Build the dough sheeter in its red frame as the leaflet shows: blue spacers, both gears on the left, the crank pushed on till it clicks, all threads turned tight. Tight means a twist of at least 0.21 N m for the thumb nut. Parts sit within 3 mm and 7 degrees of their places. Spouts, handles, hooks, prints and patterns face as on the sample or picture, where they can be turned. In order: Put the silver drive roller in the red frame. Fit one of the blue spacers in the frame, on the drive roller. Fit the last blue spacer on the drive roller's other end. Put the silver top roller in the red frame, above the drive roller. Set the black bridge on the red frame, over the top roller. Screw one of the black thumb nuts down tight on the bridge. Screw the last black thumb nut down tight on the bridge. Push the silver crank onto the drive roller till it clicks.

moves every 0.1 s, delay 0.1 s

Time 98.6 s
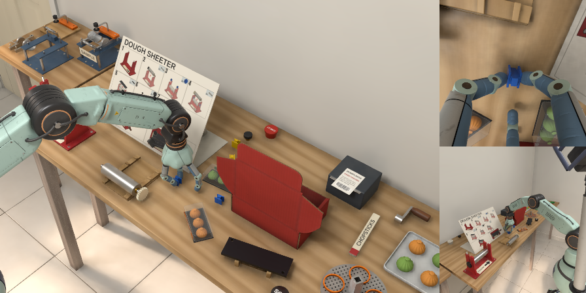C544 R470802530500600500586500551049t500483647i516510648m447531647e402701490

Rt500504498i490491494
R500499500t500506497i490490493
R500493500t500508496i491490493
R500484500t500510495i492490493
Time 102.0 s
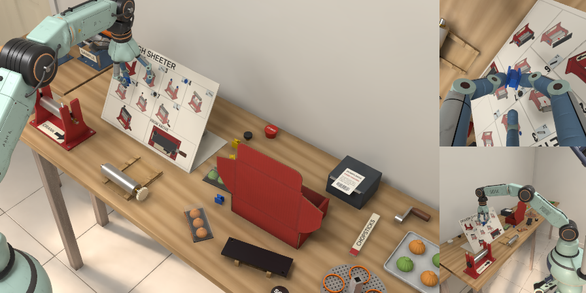C544 R427752593500600500549500587047t500483646i513509646m447531647e388683515

B516484570
B514485566
B512486558
B511488551
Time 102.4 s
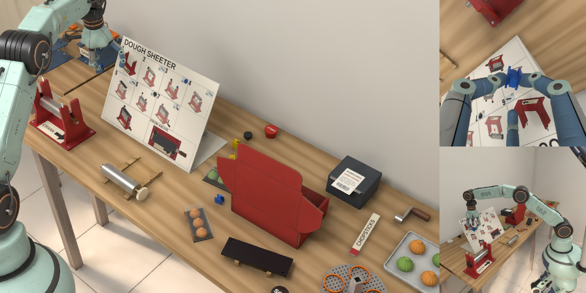C544 R404752610500600500529500596047t500483646i513509646m447531647e382683526

B509490541
B507492532
B505495521
B502498510
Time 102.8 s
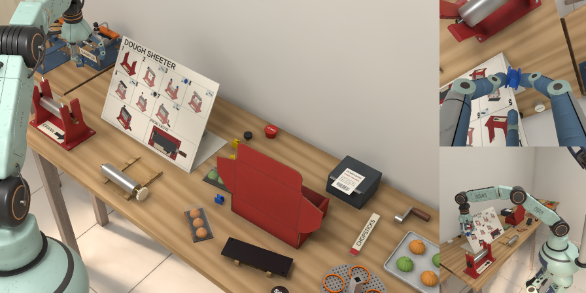C544 R388752618500600500516500599047t500483646i513509646m447531647e378683531

hold
hold
hold
hold
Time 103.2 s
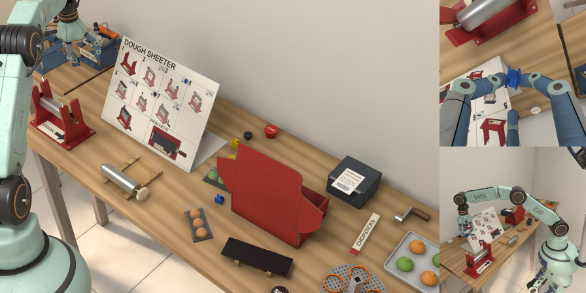C544 R386752619500600500514500599047t500483646i513509646m447531647e377683532

hold
hold
R493500498500496500500
R485500497500491500500
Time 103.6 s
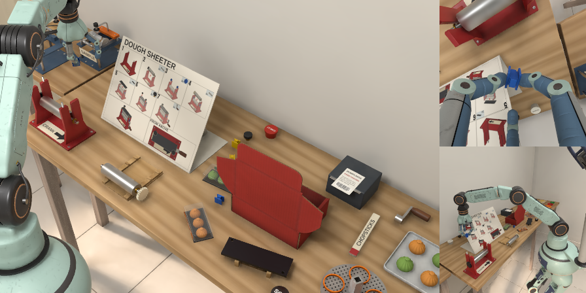C544 R386752619500600500514500599047t500483646i513509646m447531647e377683532

R477501495499486501500
R472502494499483501500
R470503494499482501500
R469504494499482501500
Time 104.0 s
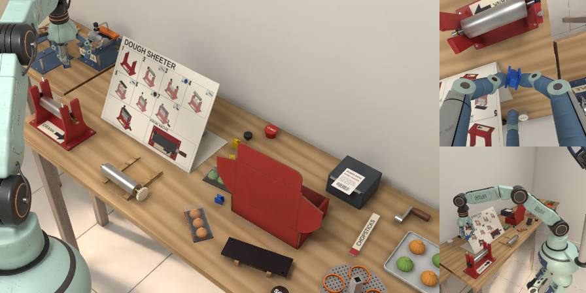C544 R377752617500600499495501600047t500483646i513509646m447531647e373681531

R470506493499482501500
R470506494499482501500
R470506494499482501500
R471507494500482502500
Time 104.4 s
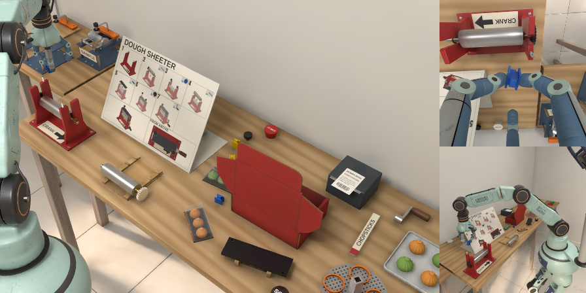C544 R363755614499600497468502595047t500483646i513509646m447531647e368679530

R477506495500486502500
R483505496500489501500
R491503498
hold
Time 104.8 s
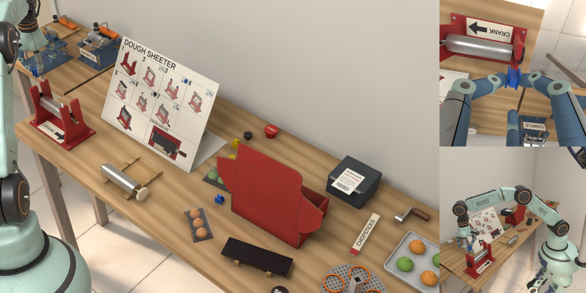C544 R353757612498600497448502585047t500483646i513509646m447531647e364679529

R500500500
hold
R500502500500499500500
R499507502500498499500
R498513503500498499500
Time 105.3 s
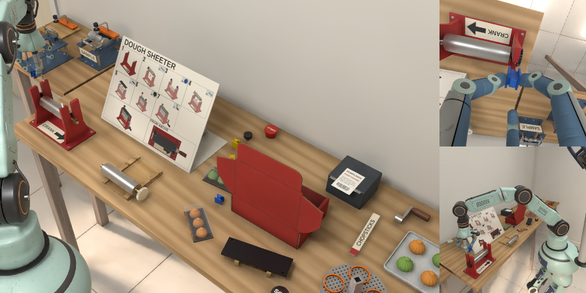C544 R352758612498600497446502584047t500483646i513509646m447531647e363679529

R499516502
R500516501
R500513500
R500510500
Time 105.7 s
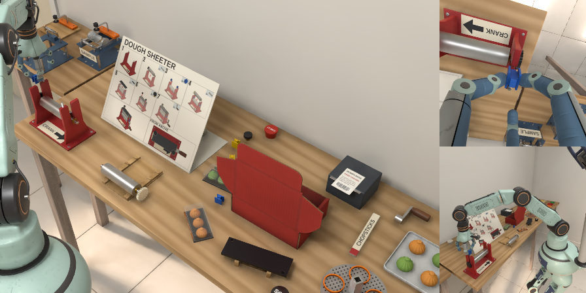C544 R352764613499600496445502583047t500483646i513509646m447531647e363681531

R500506500
R500504500
hold
hold
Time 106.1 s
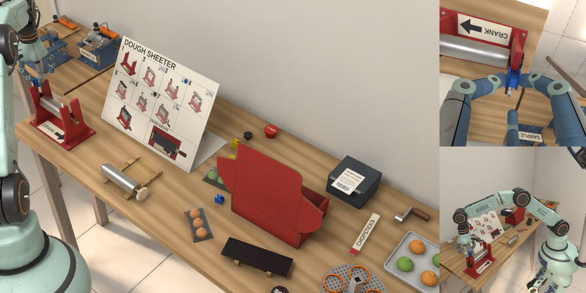C544 R352767613499600496445502583047t500483646i513509646m447531647e362682531

R500500500
hold
hold
R500503500
R500507500
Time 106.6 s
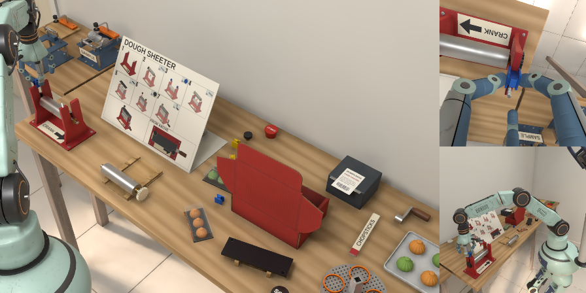C544 R352767613499600497445502583047t500483646i513509646m447531647e362682531

R500513500
R500518500
R500520500
R500520500
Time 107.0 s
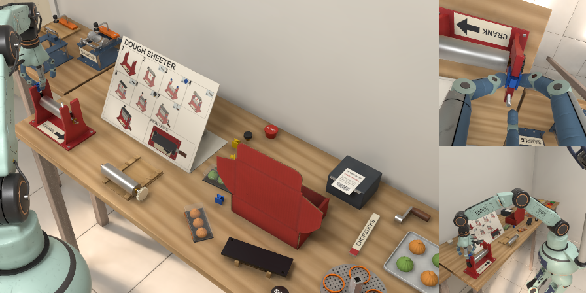C544 R352773613499600497445502583047t500483646i513509646m447531647e362684532

R500515500
R500509500
hold
hold
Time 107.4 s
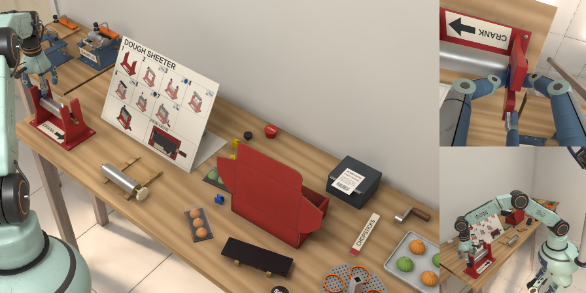C544 R352779613499600496445502583047t500483646i513509646m447531647e362686534

Rt500502501i501498502
Rt500491501i510505501
Rt500486499i509504499
Rt500490496i509504498
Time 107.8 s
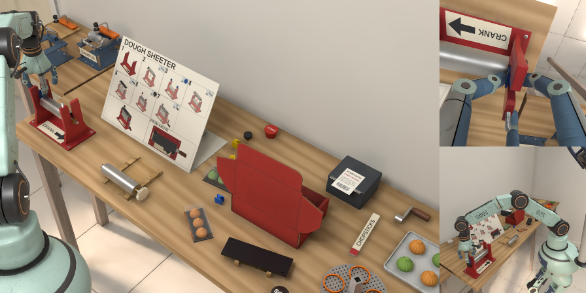C544 R352779613498600497445502583048t500482647i514510647m447531647e362686534

Rt500490496i508505498
Rt500491497i506504500
Rt500497501i503502501
Rt500502503i500500502
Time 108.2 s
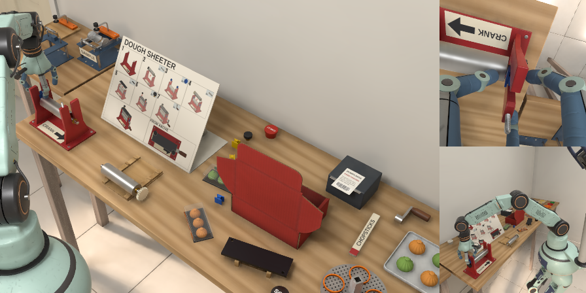C544 R352780613499600496445502583065t500469643i524515644m447531647e362686534

Rt500505504
Ri499499501
Rt500504502
Rt500504501i500499500
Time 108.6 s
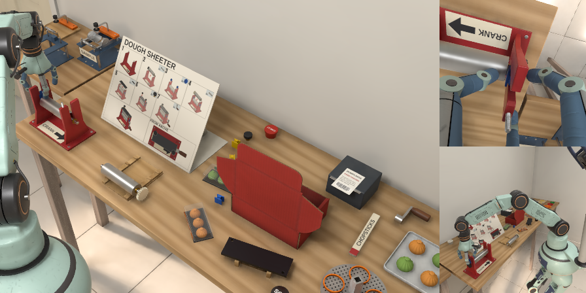C544 R352779613499600496445502583064t500471646i525515646m447531647e362686534

Rt500504501
Rt500503500
Rt500501499
Rt500500498
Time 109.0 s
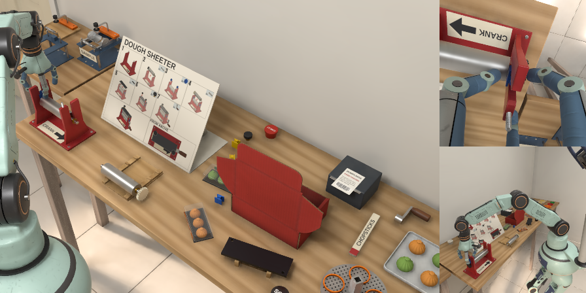C544 R352779612499600496445502583062t500474648i525514647m447531647e362686534

R499501501t500501499i497498500m507496500
R500494500m510494500
R500485500m510494500
R500472500m510494500
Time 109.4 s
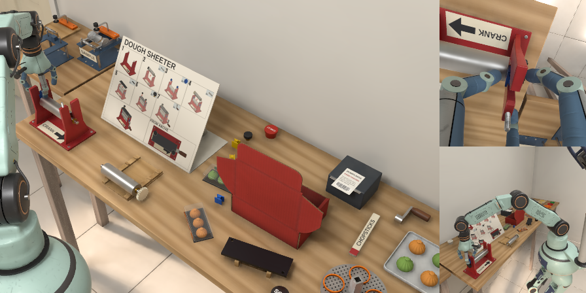C544 R352778613499600496445502583056t500474646i523513647m451528647e362685533

R501463499500499500500m510494500
R504461497500498500500m510494500
R512465493499496499500m510494500
R527477485498492498500m511494500
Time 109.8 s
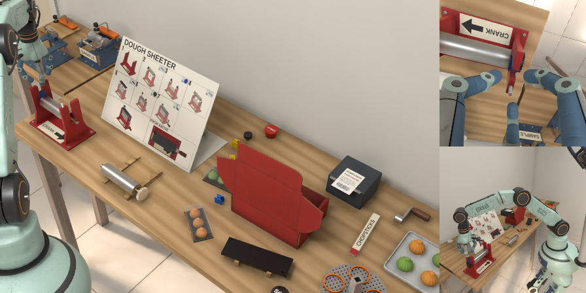C544 R352764612499600497443502582046t500475646i522513646m463521647e363680530

R539488477497488498500m511494500
R545494474496486498500i499499500m505497500
R546497473496485498500t500507498i491495497m506496497
R545500473496485498500t500500501i500500501m504498500
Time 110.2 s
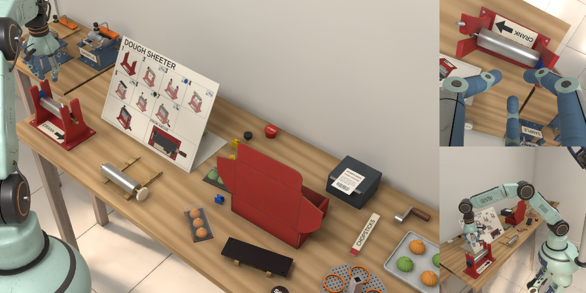C544 R368757603502600493431506572037t500475646i522512646m474515647e369672523

R545502473495486498500t500506498i492496497m510495497
R546504472495486498500t500497501i504503501m502499501
R546506472495485499500
R545508473495485499500t500496501
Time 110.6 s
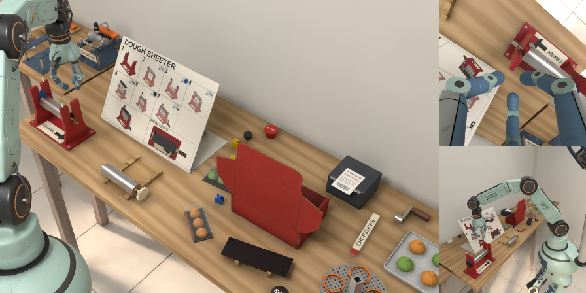C544 R388758591506599487417512554025t500479645i516510645m481511645e375666517

R545510473495486498500
R544511473495486499500
R545512473494485499500
R544513474494486499500
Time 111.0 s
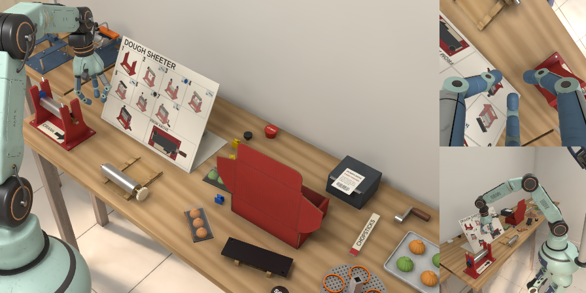C544 R408762578510598482407515533033t500475646i521513646m479512646e381664513

R544514474495486499500
R543515474494486500500
R544516474494486500500
R544517474494486500500
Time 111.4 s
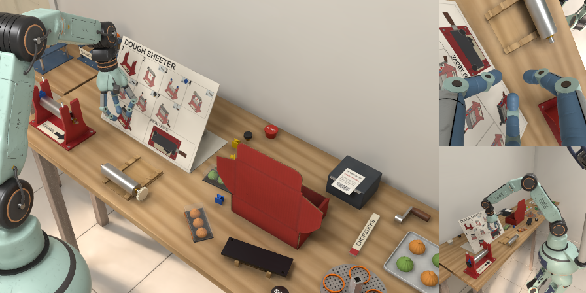C544 R427768566514596476402517511033t500475646i521513646m479512646e388664511

R544517474494486500500
R543518474494486500500
R543518473494486501500
R543518474493486501500
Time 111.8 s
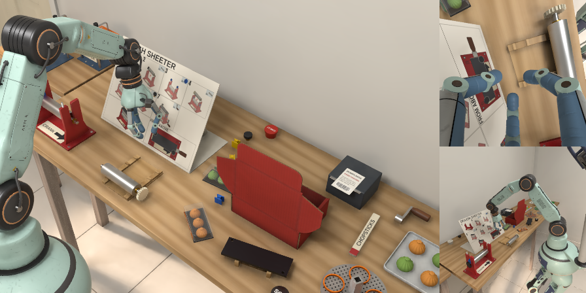C544 R447775554518594471402515488033t500475646i521513646m479512646e396667512

R542519474493486500500
R542519474493487501500
R543519473493487501500
R542519473493487501500
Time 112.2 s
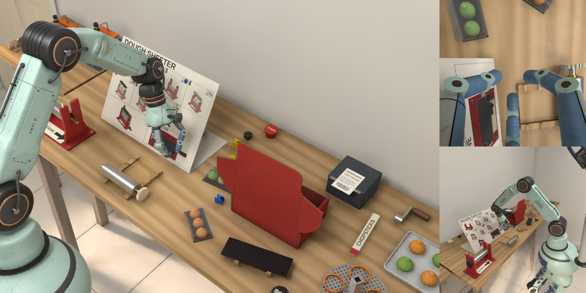C544 R465784542522591465406510467033t500475646i521513646m479512646e406672513

R542519473493486502500
R542519473493486502500
R540518474493487502500
R535516476493489502500
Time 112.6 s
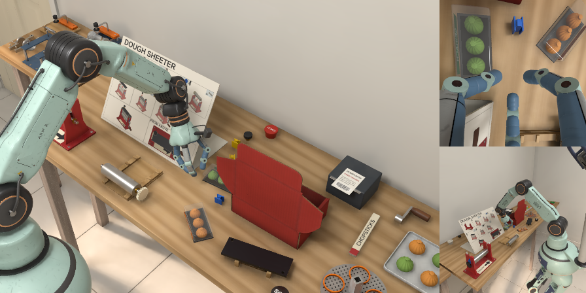C544 R484792530526588461415502448033t500475646i521513646m479512646e418678512

R526512482495492501500
R513506491
R504501498
R500500500500499499500
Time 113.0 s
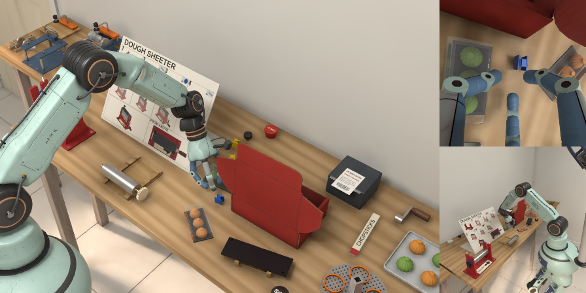C544 R496797522528586458421496438033t500475646i521513646m479512646e425684511

hold
R500500500500500500500
hold
Rt500498500i502501500m506496500
hold
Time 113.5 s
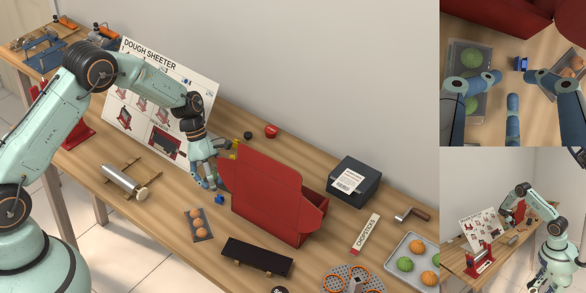C544 R496797521529586458422496438033t500475646i521513646m479512646e425684511

hold
hold
hold
hold
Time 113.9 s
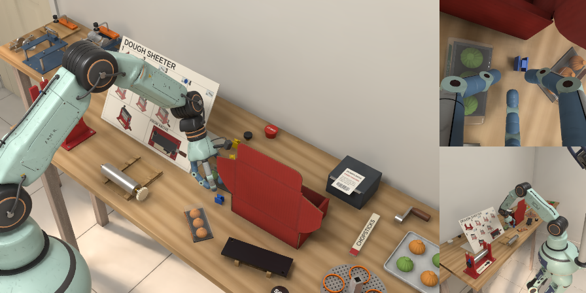C544 R496797521529586458422496438031t500473646i523514646m485508646e425684511

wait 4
R500504493
R500509487
R501511486
R503510488
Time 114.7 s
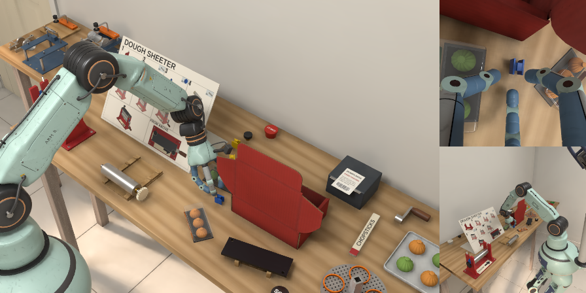C544 R496800518529586458422496438031t500473646i523514646m485508646e426684510

R504509491
R504508493500500499500
R503505495
R502503497
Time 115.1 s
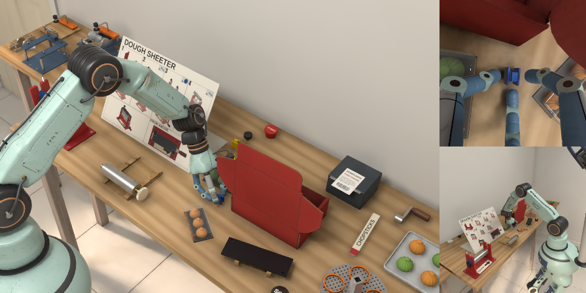C544 R497803514530586458422496438031t500473646i523514646m485508646e428685510

hold
Rm500501501
Rm499501502
hold
Rt500507501i496497501m497501502
Rm496502502
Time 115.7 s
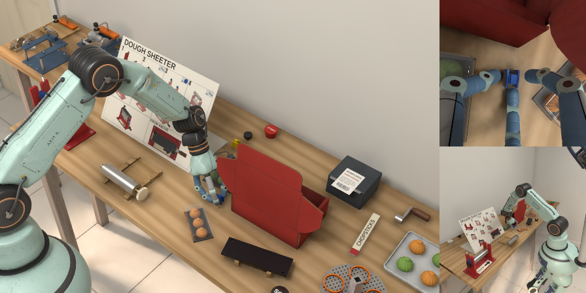C544 R498804514530586458422497438030t500473646i523514646m486508647e428685510

Rt500508501i496497501m495502502
Rt500507499i495497500m494503502
Ri494496499m492503501
hold
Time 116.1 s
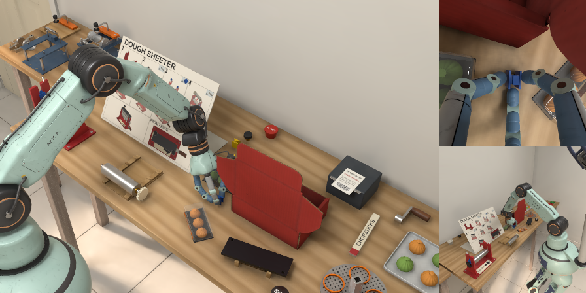C544 R498804514530586458422497438020t500483647i518510647m486508647e428685509

Rt500503499i493496498m492503501
Rt500504499i493496499m493502502
Rt500505499m494501503
Rt500506498i494494498m498499502
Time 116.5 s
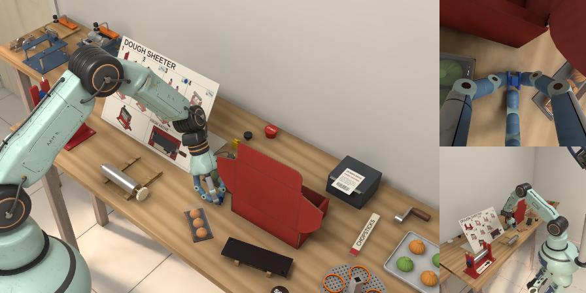C544 R498803514530586458422497438019t500483647i515510648m484509646e428685509

Rt500507497i493492496m500497501
Ri494491495m501497501
hold
R500500501t500500499i499497498m500501500
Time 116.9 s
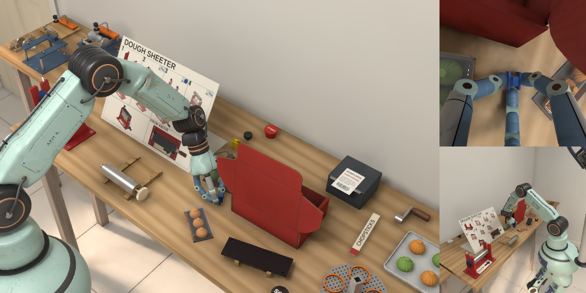C544 R498804514530586458422497438016t500484647i514510648m486507646e428685509

R498497504i499496497m498503500
R495491508t500501499i498494497m498504500
R489483515t500503498i496493496m499502500
R484476521t500506498i495492497m500499500
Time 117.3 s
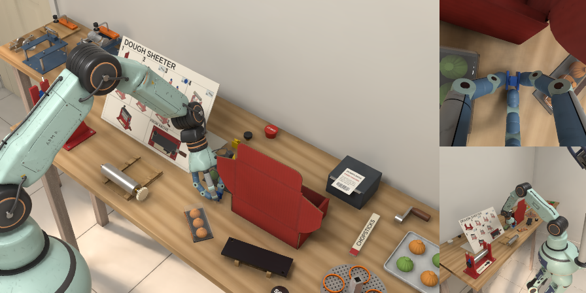C544 R496801516530586458422497438019t500482647i515508646m485510646e427684510

R479474524501502500500t500508497i495494498
R476475524502506501500
R470478524503510501500
R465481524504514500500
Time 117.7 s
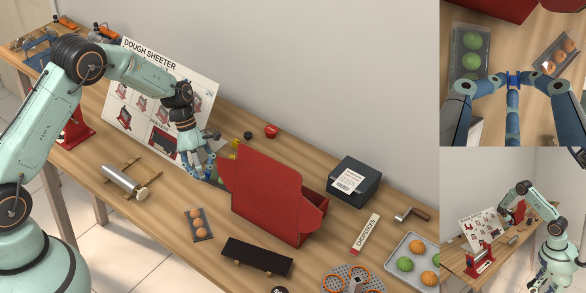C544 R486790527527587458418498443018t500484647i516508647m485508646e419679511

R463483523505517500500
R462483523505518501500
R462484523505518501500
R462484523504518501500
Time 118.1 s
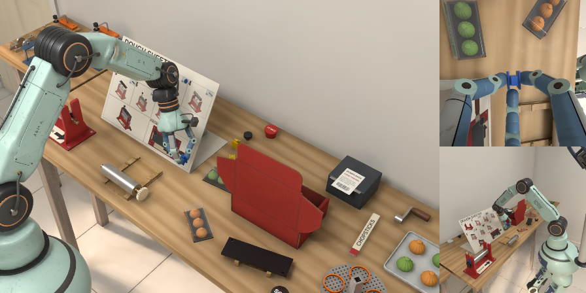C544 R470782537517590459407502464018t500484647i516508647m485508646e411674513

R462483523503518501500
R462483523503518501500
R462484522503519501500
R462483522502519501500
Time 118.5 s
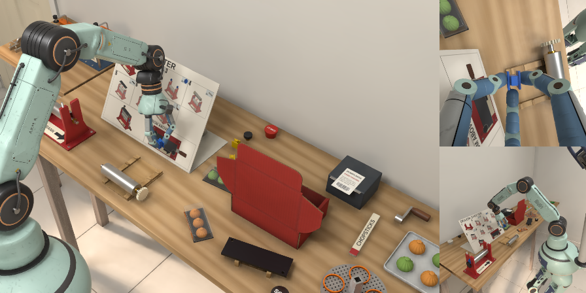C544 R453775547506592461400503491018t500484647i516508647m485508646e404671514

R462484523502518501500
R462485523502518501500
R461484523501519502500
R462484522500518502500
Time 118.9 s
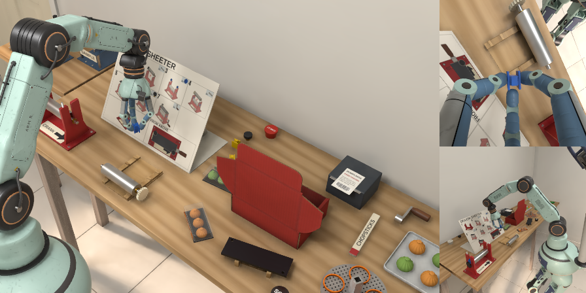C544 R435768558495593463402503519018t500484647i516508647m485508646e398669515

R463485522500518502500
R462485523499519502500
R461486524499519502500
R462488523499518501500
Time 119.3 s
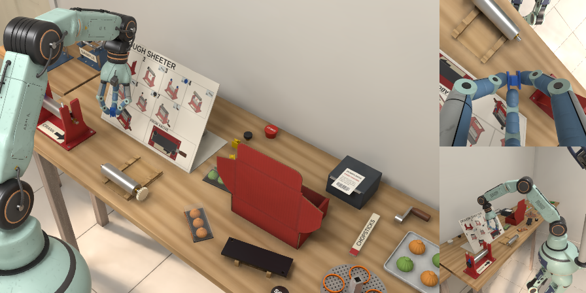C544 R418761568484592465411501545018t500484647i516508647m485508646e394670517

R461488523498518502500
R460489523497518502500
R461491523497518502500
R461493523497518503500
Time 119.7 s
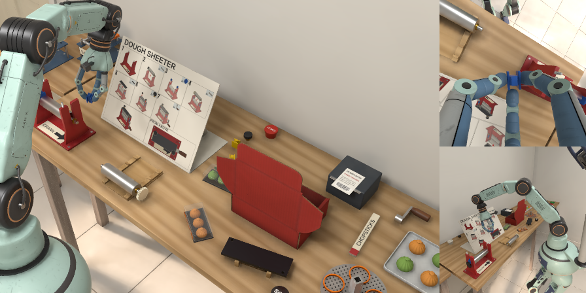C544 R401756578474591468426502567018t500484647i516508647m485508646e390671520

R459495523497518503500
R460498523496517503500
R466500519496514502500
R475501514497511502500
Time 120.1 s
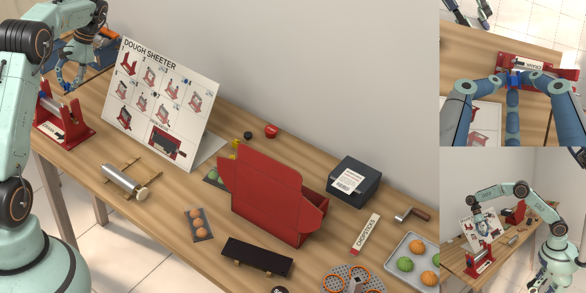C544 R383754588463588471446505584018t500484647i516508647m485508646e386675524

R487501507
R496501502500502501500
R500500500
hold
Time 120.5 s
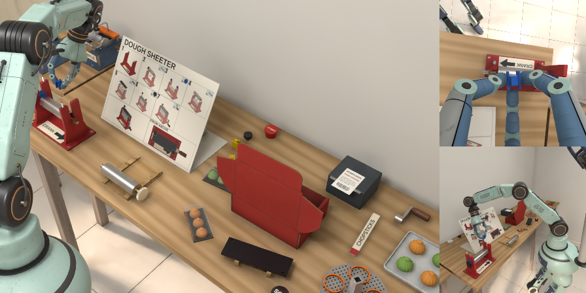C544 R378755591460587472452506588018t500484647i516508647m485508646e384677527

hold
hold
Rt500501500i495499499m496503499
Ri493498498m491506502
Ri491497497m490506503
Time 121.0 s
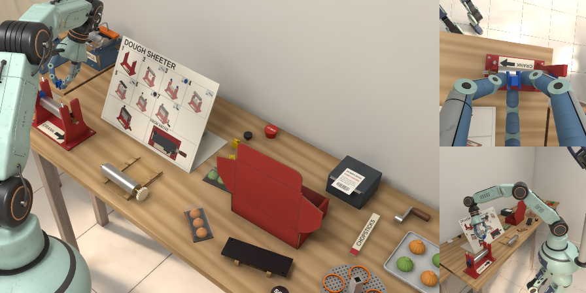C544 R378755591459587473452505588019t500484647i515509647m484509646e384677526

Rt500503499i491495496m489506503
Rt500505498i493493496m490506502
Rt500507497i496491496m491505501
Rt500508497i498489497m491505501
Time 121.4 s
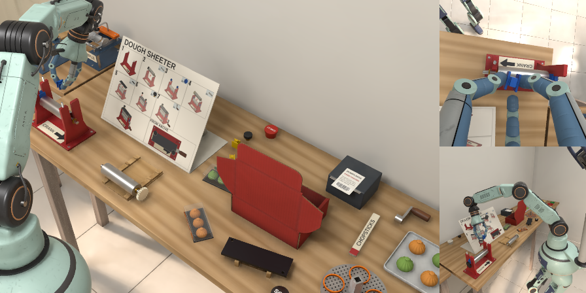C544 R378755591459587473452505588027t500483648i511510646m471517649e384677526

Rt500510496i499490497m491505500
hold
hold
hold
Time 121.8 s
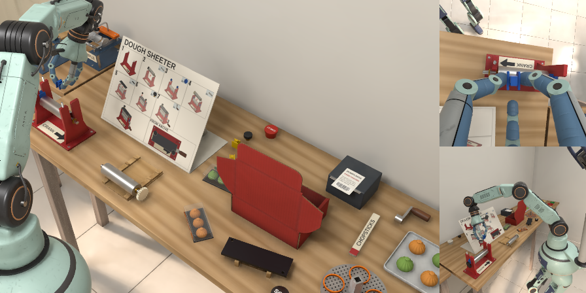C544 R378755591460587473452505588035t500485647i515509647m462522650e384677526

hold
Rt500499500i497499499m495503498
Rt500499499i494498498m492505499
Rt500499499i492497497m491505499
